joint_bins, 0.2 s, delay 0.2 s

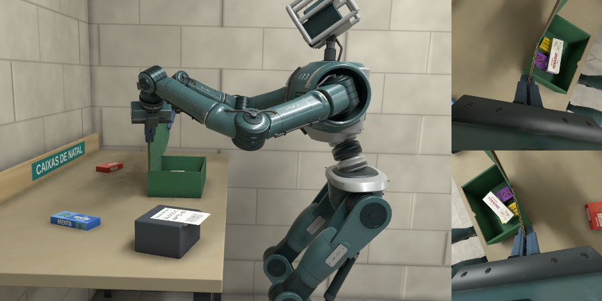R joints 67 34 -44 74 -96 90 -39, 591 -172 194, 16 53 -83, 95 -32 -2, 3. L joints 69 33 -44 73 -95 90 -42, 594 171 200, 15 -53 -83, -96 -29 1, 3. Torso joints 348. Base. Camera 358 1391 388, 0 -98 -18, -100 -1 2

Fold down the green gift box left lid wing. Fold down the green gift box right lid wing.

125 132 125 150 112 125 171 12 125 133 125 149 114 124 169 10 128 128 128 128
